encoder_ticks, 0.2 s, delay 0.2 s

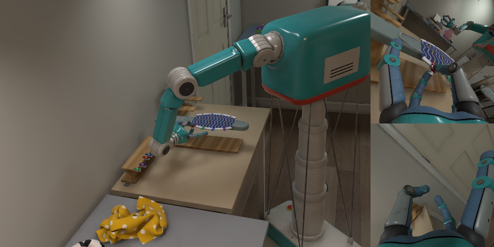R joints 66 54 -103 118 -37 -67 -59, 523 -161 246, 94 34 -9, -9 -3 -100, 18, tips 0 -16 123, 96 0 108, 0 16 123, -92 0 112. L joints 27 81 -105 67 -150 -93 12, 240 485 128, 37 -92 -11, -4 -13 99, 8, tips 0 11 122, 75 0 122, 0 -11 122, -76 0 122. Torso joints 557. Base. Camera -1120 1215 988, 78 -40 -48, -50 -86 -10
2802,2664,881,3385,1629,1286,1381,18,0,-16,123,96,0,108,0,16,123,-92,0,112,2351,2975,852,2815,343,994,2182,8,0,11,122,75,0,122,0,-11,122,-76,0,122,557,0,0,2048

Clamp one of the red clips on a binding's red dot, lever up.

2802,2664,881,3385,1628,1286,1381,19,0,-16,123,96,0,108,0,16,123,-96,0,108,2350,2975,852,2814,343,992,2183,28,0,20,123,91,0,112,0,-21,123,-91,0,112,557,0,0,2048
